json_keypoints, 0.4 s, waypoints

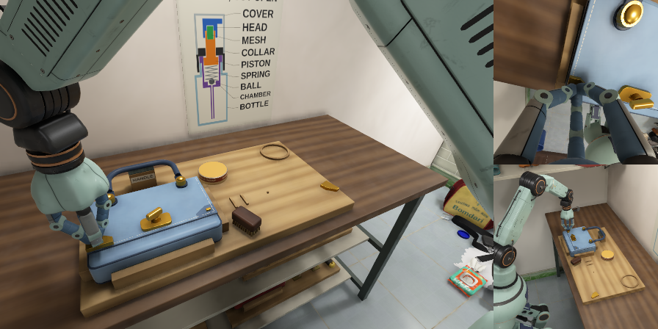R 383 367 110, 0 1 -100, -24 -97 -1, 0, tips 0 -5 147, 6 4 146, -5 5 147. Base. Camera 12 278 462, 73 -40 -56, -45 -89 4
{"arm": {"points": [382.8, 366.5, 230.4, 385.3, 377.0, 110.4, 380.5, 357.6, 110.3], "thumb": [0.0, -5.0, 146.6], "index": [6.1, 3.8, 146.4], "middle": [-4.9, 4.5, 146.6]}, "base": [0.0, 0.0, 0.000]}

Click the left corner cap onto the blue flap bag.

{"arm": {"points": [384.5, 360.7, 232.6, 386.7, 374.9, 112.5, 380.8, 345.0, 112.7], "thumb": [0.0, -21.1, 146.6], "index": [19.1, 10.8, 146.4], "middle": [-18.9, 10.5, 146.6]}, "base": [0.1, 0.0, 0.000]}
